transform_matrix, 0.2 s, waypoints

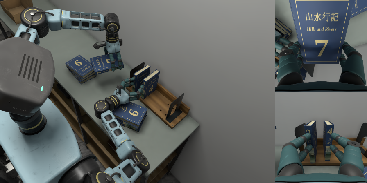R 546 95 927, 100 1 0, 1 -100 0, 49, tips 18 -33 131, 19 32 131, -19 32 131, -19 -33 131. L 537 268 981, 0 0 -100, 36 93 0, 100, tips 19 58 132, 19 -58 133, -19 -58 132, -19 58 133. Base. Camera 34 -370 1748, 47 41 -78, 72 -69 7
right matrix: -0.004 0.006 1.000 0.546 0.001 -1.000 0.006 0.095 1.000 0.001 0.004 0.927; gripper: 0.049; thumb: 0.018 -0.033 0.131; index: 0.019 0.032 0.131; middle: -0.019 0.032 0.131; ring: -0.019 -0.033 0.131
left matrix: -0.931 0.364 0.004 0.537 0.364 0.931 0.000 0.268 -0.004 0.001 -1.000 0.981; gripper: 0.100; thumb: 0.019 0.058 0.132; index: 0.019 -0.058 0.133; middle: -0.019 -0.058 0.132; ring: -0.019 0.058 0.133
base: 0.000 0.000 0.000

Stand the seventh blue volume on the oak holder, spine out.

right matrix: -0.003 0.005 1.000 0.561 0.000 -1.000 0.005 0.095 1.000 0.000 0.003 0.928; gripper: 0.050; thumb: 0.018 -0.034 0.131; index: 0.019 0.033 0.131; middle: -0.019 0.033 0.131; ring: -0.019 -0.034 0.131
left matrix: -0.794 0.607 -0.008 0.542 0.607 0.794 -0.003 0.204 0.004 -0.007 -1.000 1.069; gripper: 0.085; thumb: 0.019 0.023 0.134; index: 0.019 -0.004 0.130; middle: -0.019 -0.004 0.129; ring: -0.019 0.003 0.129
